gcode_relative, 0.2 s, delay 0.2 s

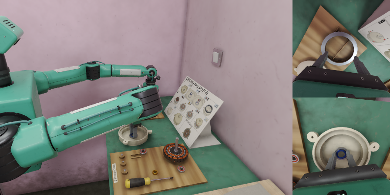R 573 77 25, 0 1 -100, 0 100 1, 33. L 796 290 97, 0 -1 -100, 26 -97 0, 85. Base. Camera 207 -744 651, 43 80 -41, 88 -47 2

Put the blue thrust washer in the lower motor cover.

T1 G91 G1 X0.1 Y-0.6 Z1.4 A0.0 B0.0 C0.0 S42.7
